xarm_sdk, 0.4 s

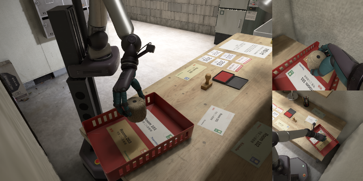R 289 -496 141, 31 -32 -89, -58 -81 9, 68, tips 15 6 124, 21 88 125, 4 89 126, -12 83 122, -27 85 109. Camera 346 -985 554, -8 82 -57, 100 4 -8
arm.set_servo_cartesian([288.6, -496.1, 140.7, 174.3, -26.1, -33.3])
arm.set_gripper_position(601)
arm.move_thumb(15.0, 5.7, 124.2)
arm.move_index(21.2, 88.4, 125.3)
arm.move_middle(3.9, 88.9, 125.5)
arm.move_ring(-12.4, 83.3, 121.7)
arm.move_little(-27.1, 85.0, 109.2)

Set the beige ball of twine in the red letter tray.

arm.set_servo_cartesian([289.4, -501.4, 95.1, 174.4, -26.2, -33.4])
arm.set_gripper_position(471)
arm.move_thumb(15.6, 13.1, 124.3)
arm.move_index(21.1, 84.1, 125.6)
arm.move_middle(4.0, 86.2, 125.4)
arm.move_ring(-12.4, 83.7, 121.7)
